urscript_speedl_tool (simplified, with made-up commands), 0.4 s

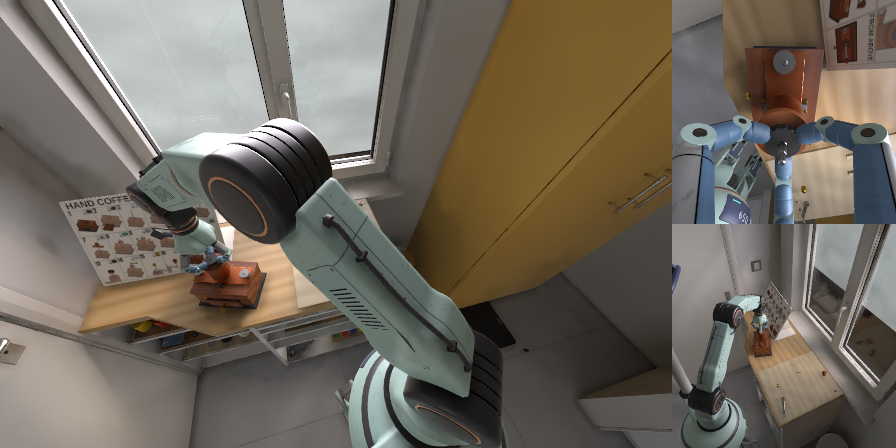R -347 547 331, 1 100 -1, 54 1 84, 28, tips 0 -23 132, 19 11 132, -19 10 132. Base. Camera 733, 0 76 65, 100 0 0

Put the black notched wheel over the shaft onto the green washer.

speedl(in_tool([0.000, 0.000, 0.000, 0.00, 0.00, 0.00]), a=5)
rq_move(199)
set_thumb([0.000, -0.023, 0.010])
set_index([0.026, 0.018, 0.013])
set_middle([-0.025, 0.019, 0.013])
set_base([0.000, 0.000, 0.000])
